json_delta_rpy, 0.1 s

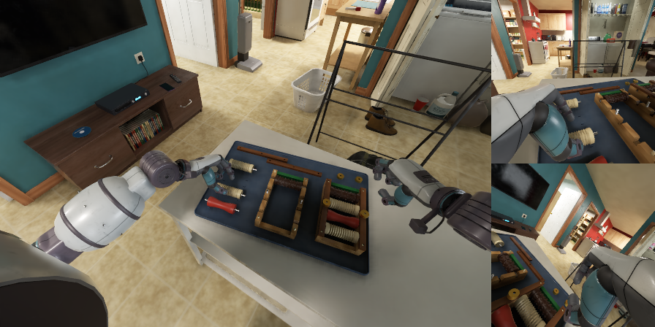R 640 -208 961, 34 17 -92, 83 41 38, 11, tips 24 36 134, 26 81 135, 8 54 93. L 557 248 852, 7 -52 -85, -100 -2 -7, 25, tips 21 -26 153, 22 -90 154, 9 -54 93. Camera 170 28 1472, 61 23 -76, 36 -93 0

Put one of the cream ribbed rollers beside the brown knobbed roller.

{"right": {"position": {"x": 0.0, "y": -0.1, "z": 0.0}}, "left": {"position": {"x": 0.0, "y": 0.5, "z": -8.2}, "rotation": {"roll": 0.0, "pitch": 0.0, "yaw": -0.2}}}
